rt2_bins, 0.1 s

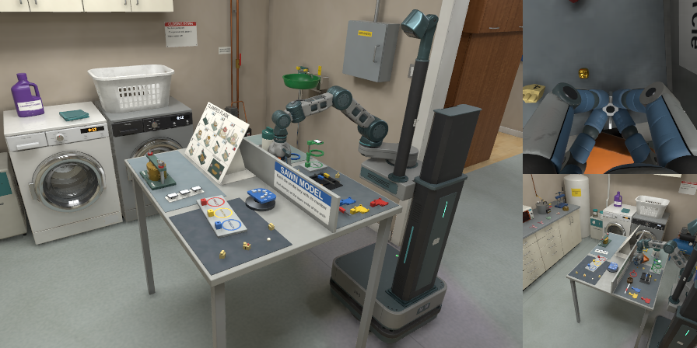R 277 599 900, 0 0 -100, 84 55 0, 14, tips 0 -15 157, 15 0 157, 0 18 157, -17 0 157. Base. Camera -1051 1506 1667, 77 -47 -44, -51 -86 3

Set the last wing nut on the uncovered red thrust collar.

0 128 128 137 128 128 128 255 128 128 128 128 128 128 128 128 128 128 128 128 128 128 128
